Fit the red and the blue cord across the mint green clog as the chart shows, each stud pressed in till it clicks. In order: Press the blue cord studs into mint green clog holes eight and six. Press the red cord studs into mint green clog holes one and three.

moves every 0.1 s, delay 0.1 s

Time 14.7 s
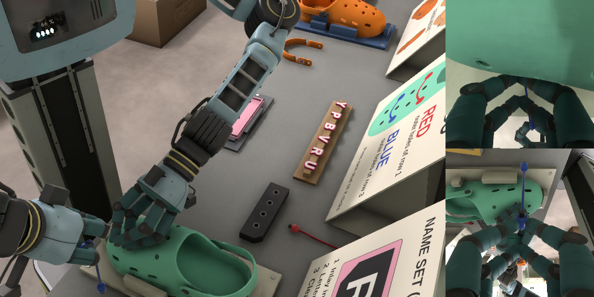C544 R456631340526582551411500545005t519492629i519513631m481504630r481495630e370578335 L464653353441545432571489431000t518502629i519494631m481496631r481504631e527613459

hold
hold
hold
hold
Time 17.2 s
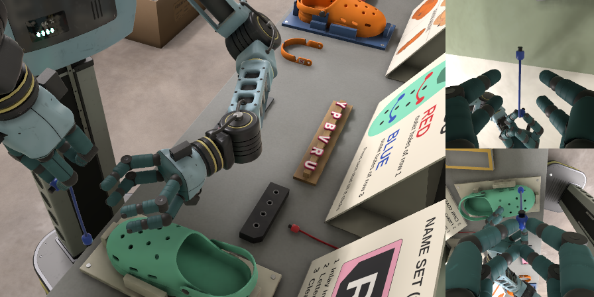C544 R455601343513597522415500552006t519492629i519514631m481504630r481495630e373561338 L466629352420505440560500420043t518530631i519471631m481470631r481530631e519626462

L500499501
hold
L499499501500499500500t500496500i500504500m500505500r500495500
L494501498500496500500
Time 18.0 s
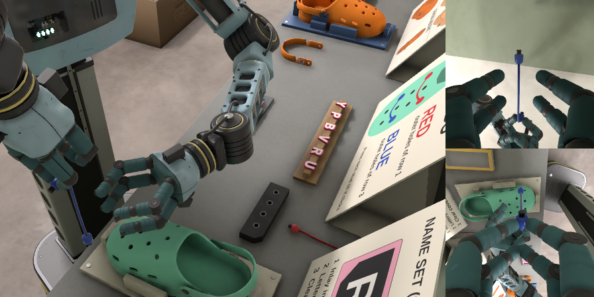C544 R455601343513597521415500552006t519492629i519514631m481504630r481495630e373561338 L464630350424505435565500424034t518526631i519475631m481475631r481524631e518628462

L478503484500493500500t500496500i500504500m500504500r500495500
L483502487500495500500t500496500i500504500m500504500r500495500
L488501490t500496500i500504500m500504500r500495500
L493500495t500496500i500504500m500504500r500495500
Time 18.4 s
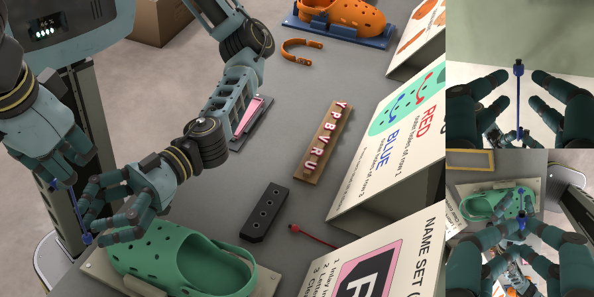C544 R455601343513597521415500552006t519492629i519514631m481504630r481495630e373561338 L457632345430505429571500430024t518520631i519480631m481480631r481519631e515628458

L496499498t500496500i500499500m500504500r500495500
Lt500496500m500504500r500495500
Lt500496500m500504500r500495500
Lt500496500m500504500r500495500
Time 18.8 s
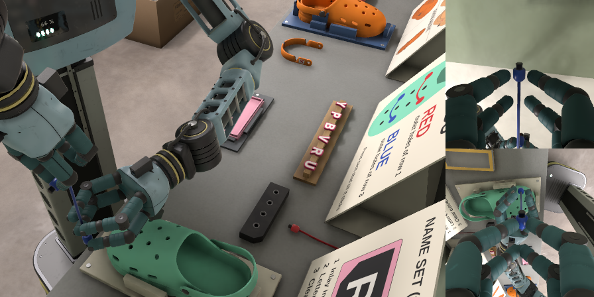C544 R455601343513597521415500552006t519492629i519514631m481504630r481495630e373561338 L455632343431505428572500431018t518516631i519481631m481485631r481513631e514628457

Lt500496500m500504500r500495500
Lt500496500m500499500r500495500
Lt500496500r500495500
Lt500496500r500495500
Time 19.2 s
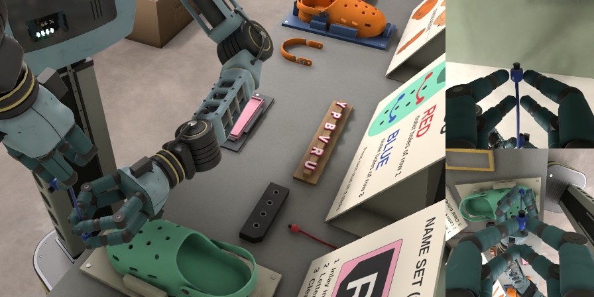C544 R455601343513597521415500552006t519492629i519514631m481504630r481495630e373561338 L455632343431505428572500431014t518511631i519480631m481488631r481507631e514628457

Lt500496500r500495500
Lt500496500r500495500
Lt501500500m500501500r500499499
Lt500492496i500515495m500515494r500486492
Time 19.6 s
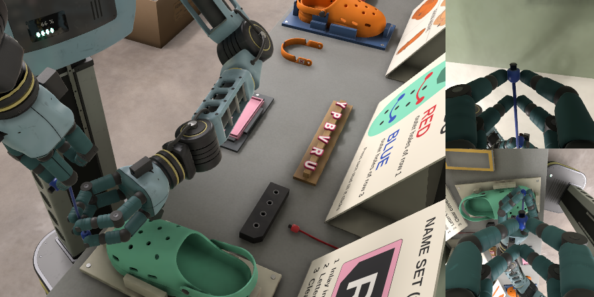C544 R455601343513597521415500552006t519492629i519514631m481504630r481495630e373561338 L455632343431505428572500431011t518507631i519479631m481486631r481502631e514628457

Lt500483491i500529488m500528486r500474483
Lt500478486i500536480m500534478r500468474
Lt500483489i500527484m500533479r500469475
Lr500469476
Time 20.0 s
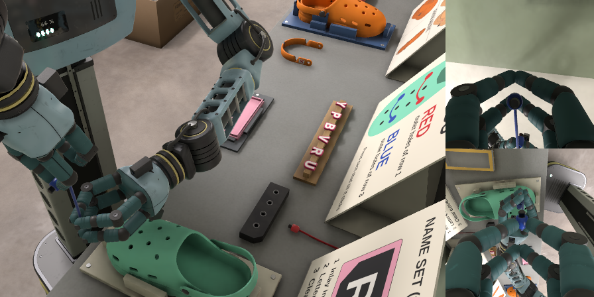C544 R455601343513597521415500552006t519492629i519514631m481504630r481495630e373561338 L455632343431505428572500431000t518500628i519490628m481489630r481500630e514628457

Lt500485491r500469476
hold
Lt500486491i500524485r500470476
Lt500494496i500517492m500523487r500480486
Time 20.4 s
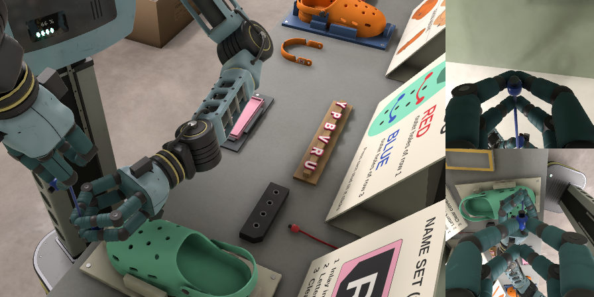C544 R455601343513597521415500552006t519492629i519514631m481504630r481495630e373561338 L455632343431505428572500431000t518499627i519491628m481489630r481500630e514628457

Lt500510502i500501500m500505497r500503497
Lt500521504i500489503m500490501r500520501
Lt500520503i500488503m500488501r500522501
Lm500486502r500521502
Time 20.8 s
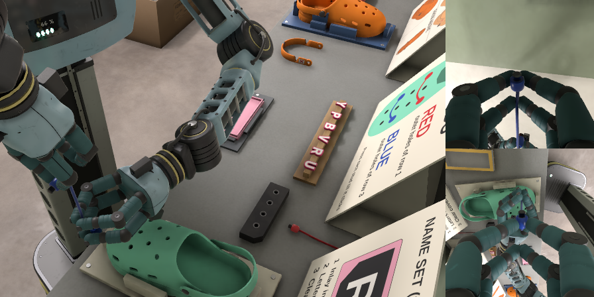C544 R455601343513597521415500552006t519492629i519514631m481504630r481495630e373561338 L455632343431505428572500431010t518513630i519487629m481487630r481510630e514628457

Li500494501m500493501r500510500
Lm500498500r500502500
hold
hold
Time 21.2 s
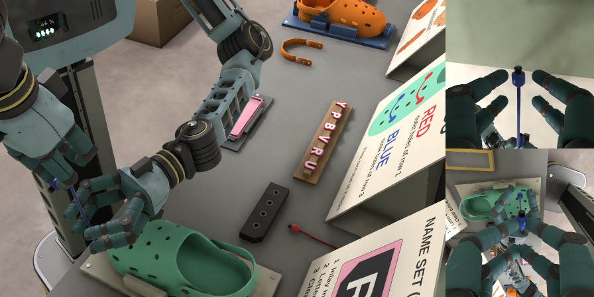C544 R455601343513597521415500552006t519492629i519514631m481504630r481495630e373561338 L455632343431505428572500431027t518522631i519479631m481477631r481523631e514628457

hold
hold
hold
hold
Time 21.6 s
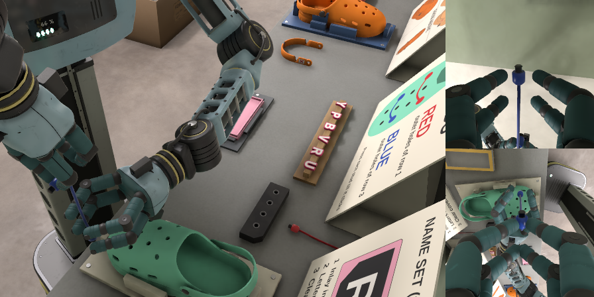C544 R455601343513597521415500552006t519492629i519514631m481504630r481495630e373561338 L455632343431505428572500431028t518522631i519478631m481478631r481522631e514628457

hold
hold
hold
hold
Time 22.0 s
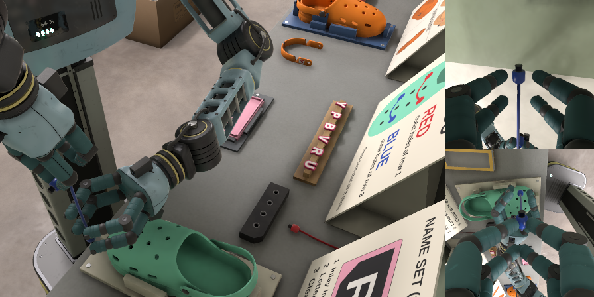C544 R455601343513597521415500552006t519492629i519514631m481504630r481495630e373561338 L455632343431505428572500431028t518522631i519478631m481478631r481522631e514628457

hold
hold
hold
hold
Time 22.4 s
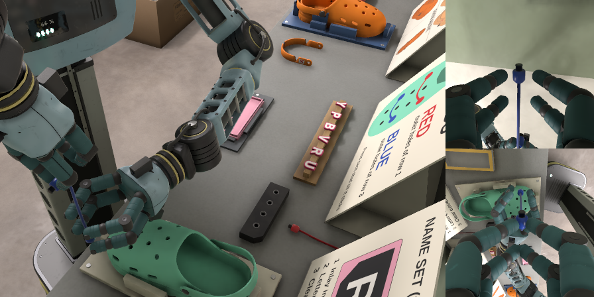C544 R455601343513597521415500552006t519492629i519514631m481504630r481495630e373561338 L455632343431505428572500431028t518522631i519478631m481478631r481522631e514628457

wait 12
L501499503t500495500i500505500m500504500r500495500
L501499504
Lt500495500i500505500m500504500
Lt500495500i500505500m500504500r500495500
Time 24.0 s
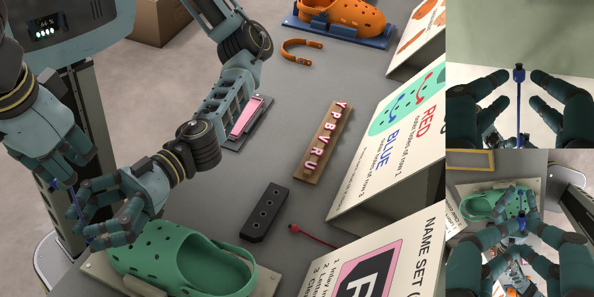C544 R455601343513597521415500552006t519492629i519514631m481504630r481495630e373561338 L455632343431505428572500431021t518519631i519481631m481480631r481519631e515628457

Lt500495500i500505500m500504500r500495500
Lt500495500i500505500m500504500
Lt500495500i500505500m500504500r500495500
Lt501500500i500500499m500504500r500495500
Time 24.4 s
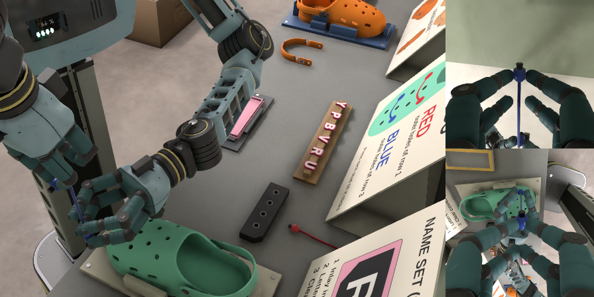C544 R455601343513597521415500552006t519492629i519514631m481504630r481495630e373561338 L455632344431505428572500431011t518513631i519486631m481485631r481514631e515628457

Li500500499m500504500
Lt500501499m500504500r500495500
Lm500504500r500495500
L500499502m500504500r500495500
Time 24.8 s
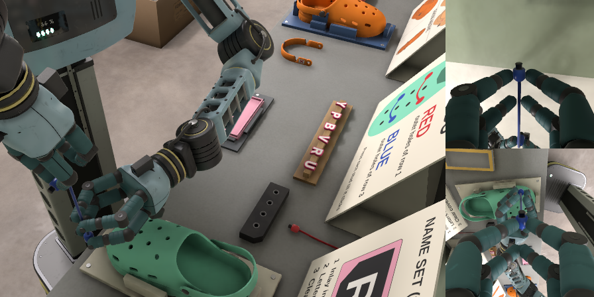C544 R455601343513597521415500552006t519492629i519514631m481504630r481495630e373561338 L455632344431505428572500431012t519514631i519485631m481489631r481509631e515628457

Lm500504500r500495500
Lm500505500r500494500
Lm500506499r500493499
Lt500497499i500505498m500508497r500492496
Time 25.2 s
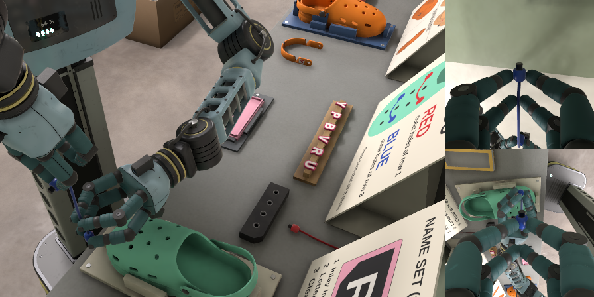C544 R455601343513597521415500552006t519492629i519514631m481504630r481495630e373561338 L455632344431505428572500431012t519514631i519485631m481490632r481506632e515628457

Lt500487494i500519491m500522488r500478487
Lt500479490i500531483m500533478r500468477
Lt500478488i500533480m500536475r500464473
hold
